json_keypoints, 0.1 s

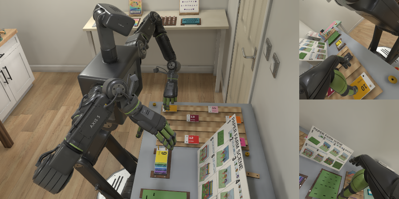R 300 -307 420, 0 0 -100, 100 0 0, 96, tips 15 -12 123, 21 106 124, 4 106 125, -13 107 122, -28 104 102. L 189 269 74, 0 -2 -100, -4 100 -2, 65, tips 15 -7 124, 24 -87 126, 6 -87 126, -10 -40 66, -21 -39 59. Base. Camera 506 -874 1069, -27 73 -63, 95 30 -7
{"right": {"points": [300.3, -307.3, 540.3, 242.2, -307.3, 420.4, 358.2, -307.2, 420.3], "thumb": [15.0, -12.0, 123.1], "index": [21.1, 105.6, 124.2], "middle": [4.0, 106.3, 125.3], "ring": [-12.5, 106.7, 121.6], "little": [-28.1, 104.4, 102.2]}, "left": {"points": [188.5, 271.0, 193.6, 187.4, 311.4, 72.9, 190.6, 226.6, 74.3], "thumb": [14.6, -6.8, 124.3], "index": [23.9, -86.5, 125.7], "middle": [6.2, -86.8, 125.7], "ring": [-9.6, -39.9, 65.8], "little": [-21.4, -38.8, 59.5]}, "base": [0.0, 0.0, 0.000]}

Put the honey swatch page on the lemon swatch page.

{"right": {"points": [300.6, -306.9, 540.4, 242.4, -307.1, 420.5, 358.4, -307.1, 420.3]}, "left": {"points": [186.0, 294.7, 171.3, 180.8, 335.3, 50.7, 192.7, 250.9, 51.9], "thumb": [14.8, -7.4, 124.3], "index": [23.8, -86.6, 125.6], "middle": [6.1, -86.9, 125.7], "ring": [-9.6, -39.9, 65.9], "little": [-21.0, -39.0, 59.0]}, "base": [0.0, 0.1, 0.000]}
